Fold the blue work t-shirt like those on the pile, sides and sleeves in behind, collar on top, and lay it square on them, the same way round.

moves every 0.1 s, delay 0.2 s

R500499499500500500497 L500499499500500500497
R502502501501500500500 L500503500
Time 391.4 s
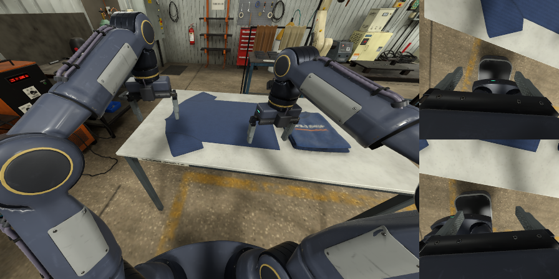C542 R546578341500600499600500510110e573534269 L456564354500600500600500510110e435537285

R505506505502501500492 L500509501502501500492
R509512511503502500500 L500516504503502500500
R513517516504503500493 L501522506504503500491
R517522521505504500500 L501529509505504500500
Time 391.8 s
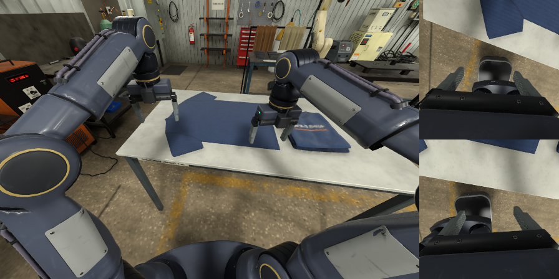C542 R548580343500600501600500509102e573534269 L456567354500600502600500509102e435536284

R520525523506504500493 L501533510506504500493
R521527525507505499500 L501535511507505499500
R521528526507505499493 L502535511507505499493
R521528527507504500500 L501536511507505500500
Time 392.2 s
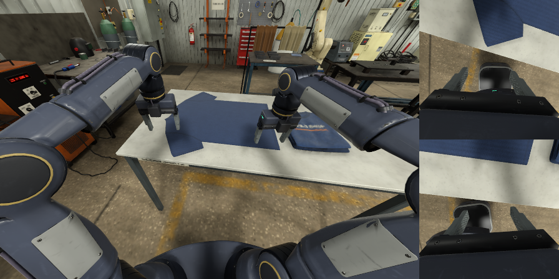C542 R557591354500600510600499502088e573534271 L457582359501599510600499502088e431535280

R522527526507504500494 L501536511507504500493
R522528526508505500500 L502537511507505500500
R522528526508505499493 L501536511507505500493
R521527526507505499500 L501536511507505499500
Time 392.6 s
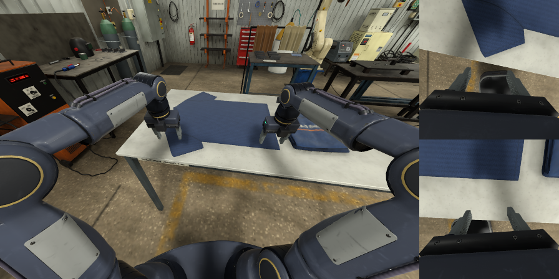C542 R566604365502598520600499495075e573535276 L457598365502598520600499495074e429536280

R521527527507505500495 L501536511507504499495
R520526525507504500500 L501534511507504500500
R518523522506504500497 L501530509506504500497
R514517517505503500500 L501523507504503500500
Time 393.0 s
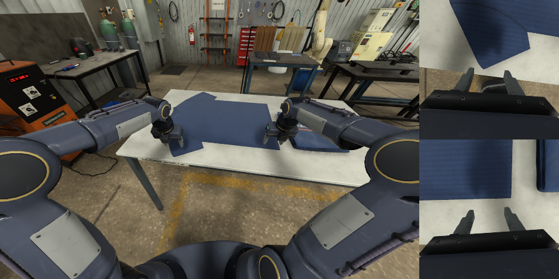C542 R574615375504596528599500489063e573536283 L458612369504596528599499489062e429536281

R510512512504502500500 L500516505503502500500
R506506507 L500509502
R502502502501501499500 L500504500501501499500
hold
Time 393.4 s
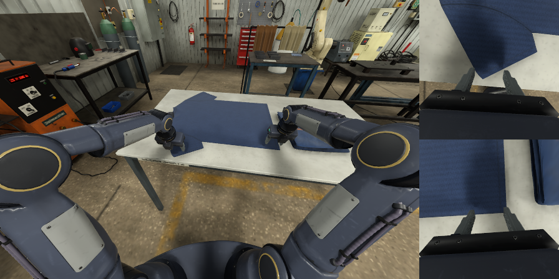C542 R580622382505594533599500485060e574539289 L458622372505594533599500485059e429538284

R499499499
hold
hold
hold
R499498498 L500499498
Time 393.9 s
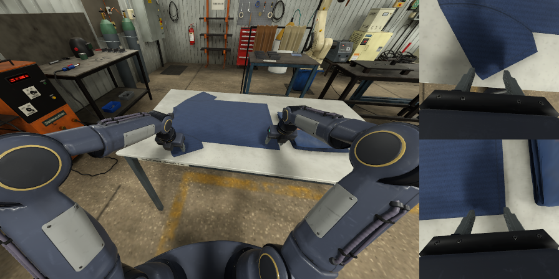C542 R580622383506594533599500484060e573539290 L458622372506594534599500484059e429538285

hold
hold
hold
R499506500 L499506501
R498513500 L498513503
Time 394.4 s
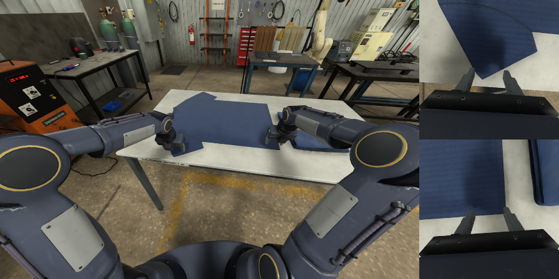C542 R580622382506594534599500484060e573539289 L459622372506594534599500484059e429538284

R499515501 L498516504
R500513501 L499513503
R500509501 L500509501
R499505501 L500505500
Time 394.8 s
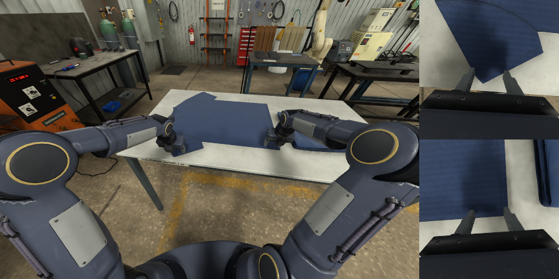C542 R580627383506594534599500484060e573540291 L458627374506594533599500484059e429539287

R499502500 L500503500
R500501499
R500500499
L500500499
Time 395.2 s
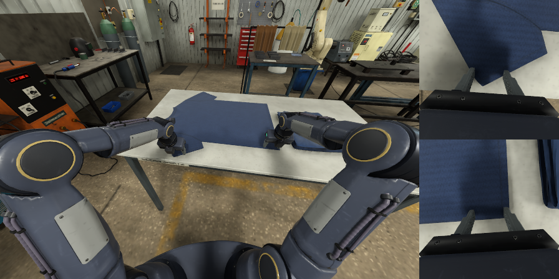C542 R580630384506594534599500484060e573540293 L458630374506594534599500484059e430540289

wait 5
R499499499500500500493 L500500499500500500493
R498499499500500500490 L500500499500500500490
R497500500500500500490 L499500499500500500490
R497500500500500500490
R497499500501500500490 L499500499500500500490
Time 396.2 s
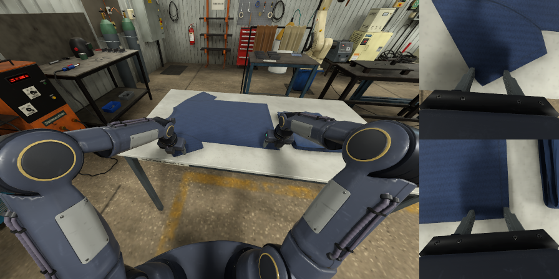C542 R580630384506594533599500484051e573540293 L458630374506594534599500484053e430540289

R497499499500500500490 L500500499500500500490
R497499499500500500490 L500500499500500500490
R497500500500500500490
R497499500500500500494 L500500499500500500490
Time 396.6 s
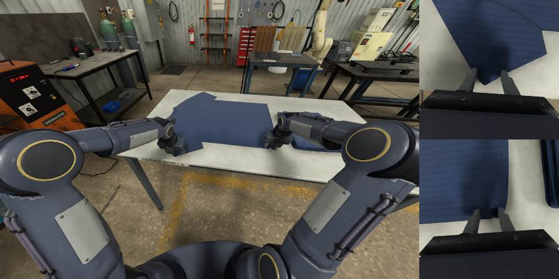C542 R578630384506594533599500484031e573540293 L458630374505594534599500484049e430540289

R498499500500500500490 L500500500500500500490
R498499499 L500500500500500500490
R497500499500500500493 L499500499500500500490
R497499500 L499500499500500500490
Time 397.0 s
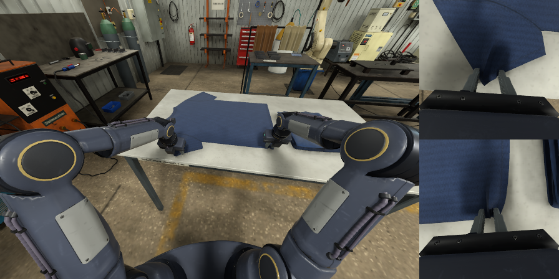C542 R578630384506594533599500484018e573540294 L458630374505594534599500484036e430540289

R497499500500500500495 L499500499500500499490
R498499499501500500495 L500500499500500499490
R498499499 L500500499500500500490
L500500499500500500490
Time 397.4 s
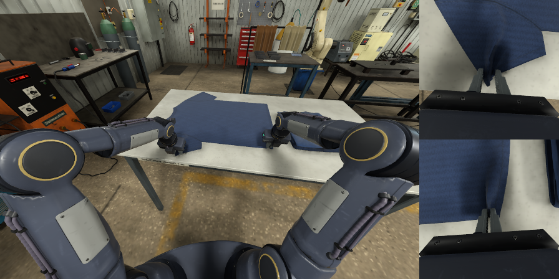C542 R576630384506594533599500484004e572540294 L458630374506594533599500484020e430540289

L500500499500500500495
L500500499500500500495
L500500499500500500495
hold
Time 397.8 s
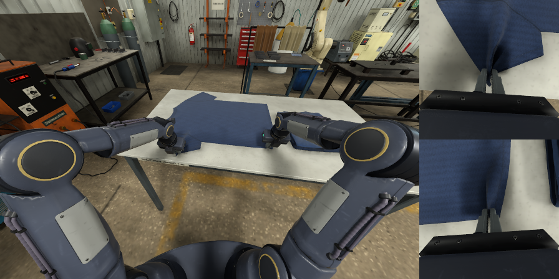C542 R576630384506594534599500484004e572540293 L458630374505594533599500484010e430540289

hold
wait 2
L500500499501500500490
hold
L500500499500500500500
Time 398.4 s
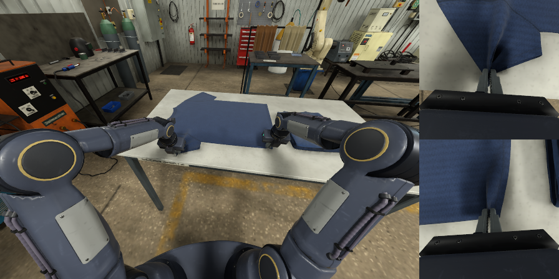C542 R576630384506594534599500484004e572540293 L458630374505594534599500484004e430539289

hold
hold
R499497498 L499497498
R499495496 L499493497
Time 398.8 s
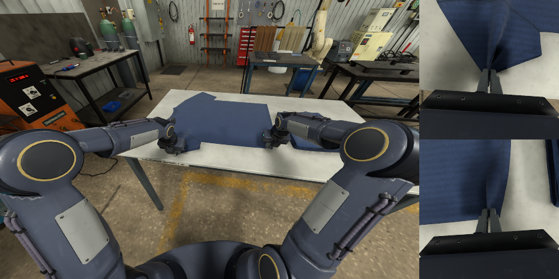C542 R576630384506594534599500484004e572540293 L458630374505594534599500484004e430539289

R499492492 L499488494
R498491488499500500500 L498485490
R497491483498500500500 L497485485499500500500
R497493480498500501500 L497487482497500500500
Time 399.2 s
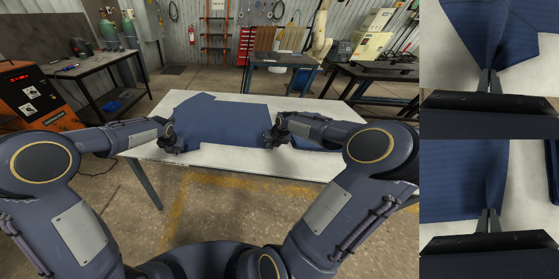C542 R576628382506594534599500484004e572539290 L458627372505594534599500484004e429538285

R497494477497500501500 L497489479497500500500
R496495476497500500500 L497490477497500500500
R496496476497500500500 L496491476497500501500
R496496475497500500500 L496493476497500501500
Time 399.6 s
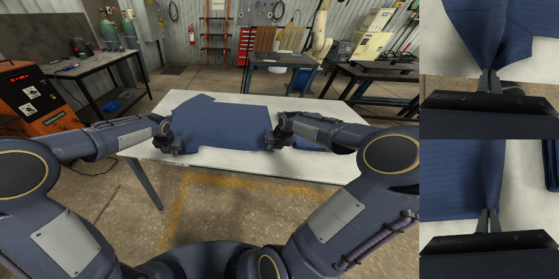C542 R575625375505595531599500484004e573537285 L457622366505595531599500484004e427536280

R496497476497500500500 L496494477497500500500
R496498476497500501500 L496495476497500500500
R496498476497500501500 L496496476497500500500
R496498475 L496496476497500501500
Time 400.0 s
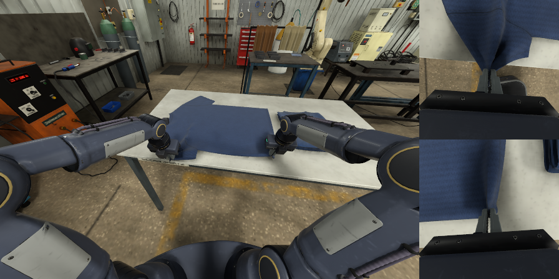C542 R573624365505596527599500484004e573535277 L455619356504596527599500484004e425534273

R496499475498500500500 L496496477497500501500
R496499476497500500500 L497497476497500500500
R496499476496500500500 L497497476497500500500
R496499475497500501500 L496497476
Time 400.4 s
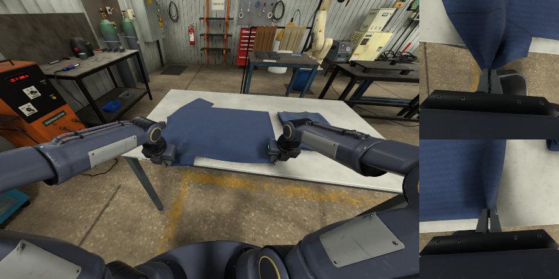C542 R571624355504597524599500484004e574534269 L454617347503597523599500484004e422533266

R497499476497500501500 L496497476497500500500
R497499476497500500500 L496497476497500500500
R496499476497500500500 L496498477497500501500
R496499475497500500500 L496499476497500501500
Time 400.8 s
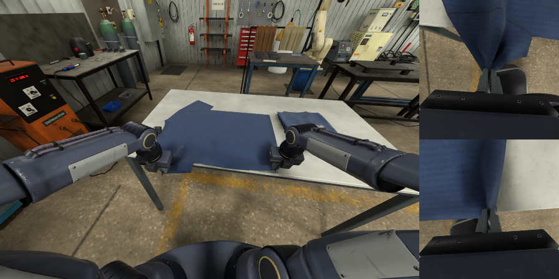C542 R570623345503598520599500484004e575534262 L452616337503598520599500485004e420533258

R497499478498500501500 L497499478497500500500
R497499481498500501500 L497499481497500500500
R498499486498500500500 L498499485
R498500490498500500500 L498499489
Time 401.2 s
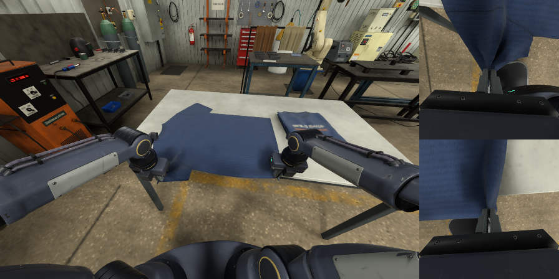C542 R568623334502599516599500484004e575535253 L451616326503599515599500485004e417534249

R499500494
hold
hold
hold
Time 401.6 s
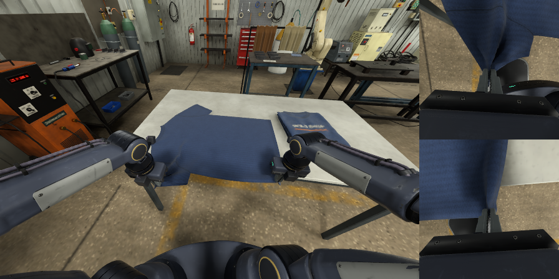C542 R568623331502599514599500484004e576535251 L450616323502599514599500485004e416534247

hold
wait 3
R500497500 L500495500499500500500
R500495501499500500500 L501490501498500500500
R500492502497500500500 L501485504497500501500
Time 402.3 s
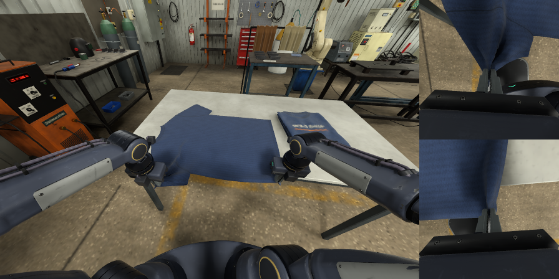C542 R568623331502599514599500484004e576535251 L450616323502599514599500485004e416534247

R500490503496500501500 L501481507496501501500
R501489504495500501500 L501477510496501501500
R502488505495500501500 L502475512495500501500
R501488507495500501500 L503475515494499501500
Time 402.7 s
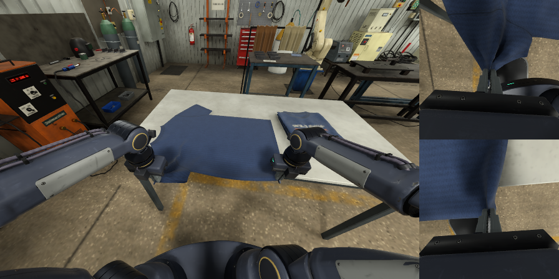C542 R568620332501600509599500484004e575535254 L450609325501600509599500484004e418534251

R501489507494500500500 L503475517494500501500
R501490508494500500500 L503477518495500501500
R501490508495500501500 L503479519495500500500
R502490509495500501500 L503480521495500500500
